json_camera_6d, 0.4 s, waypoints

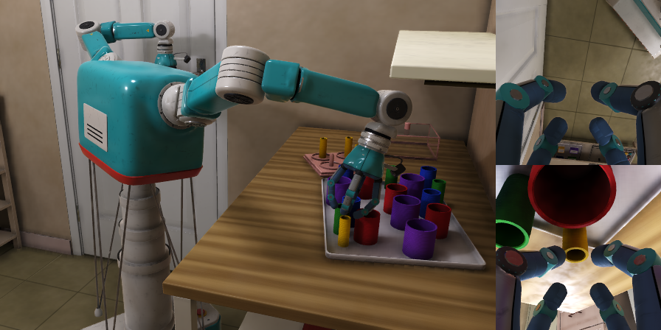R 198 86 928, -36 93 12, -33 0 -94, 32, tips 0 -23 123, 23 0 123, 0 23 123, -23 0 123. L -321 -314 1833, -1 94 33, 59 27 -76, 31, tips 0 23 123, 22 0 123, 0 -22 123, -22 0 123. Base. Camera 474, 1 -94 -33
{"right": {"position": [0.198, 0.086, 0.928], "rotation": [0.873, 0.379, -0.307, -0.331, -0.001, -0.944], "gripper": 0.032, "thumb": [0.000, -0.023, 0.123], "index": [0.023, 0.000, 0.123], "middle": [0.000, 0.023, 0.123], "ring": [-0.023, 0.000, 0.123]}, "left": {"position": [-0.321, -0.314, 1.833], "rotation": [0.807, -0.183, 0.562, 0.591, 0.274, -0.759], "gripper": 0.031, "thumb": [0.000, 0.023, 0.123], "index": [0.022, 0.000, 0.123], "middle": [0.000, -0.022, 0.123], "ring": [-0.022, 0.000, 0.123]}, "base": [0.000, 0.000, 0.000]}

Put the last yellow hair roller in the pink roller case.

{"right": {"position": [0.197, 0.119, 0.941], "rotation": [0.873, 0.380, -0.306, -0.330, -0.002, -0.944], "gripper": 0.020, "thumb": [0.000, -0.015, 0.122], "index": [0.013, 0.000, 0.122], "middle": [0.000, 0.015, 0.121], "ring": [-0.015, 0.000, 0.121]}, "left": {"position": [-0.321, -0.314, 1.833], "rotation": [0.807, -0.183, 0.562, 0.591, 0.274, -0.759], "gripper": 0.032, "thumb": [0.000, 0.023, 0.123], "index": [0.023, 0.000, 0.123], "middle": [0.000, -0.023, 0.123], "ring": [-0.023, 0.000, 0.123]}, "base": [0.000, 0.000, 0.000]}
